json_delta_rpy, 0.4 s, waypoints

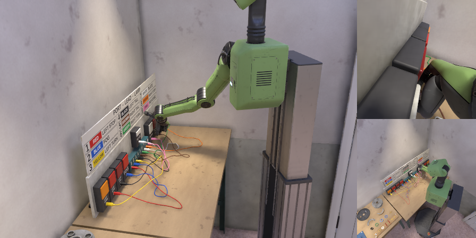R 407 -617 42, 25 -7 -97, -43 -90 -5, 2, tips 18 34 107, 18 56 109, 7 46 62, -10 43 56. Base. Camera 454 1154 877, -9 -92 -39, -99 11 -4

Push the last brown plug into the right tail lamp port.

{"arm": {"position": {"x": 10.4, "y": -8.8, "z": 3.3}, "rotation": {"roll": 0.2, "pitch": -0.5, "yaw": -0.6}, "grip": 0.00, "thumb": {"thumb_x": 2.9, "thumb_y": 21.9, "thumb_z": -14.0}, "index": {"index_x": 5.0, "index_y": -20.1, "index_z": -16.2}, "middle": {"middle_x": 0.0, "middle_y": 0.0, "middle_z": 0.1}, "ring": {"ring_x": 0.0, "ring_y": 0.0, "ring_z": 0.1}}}
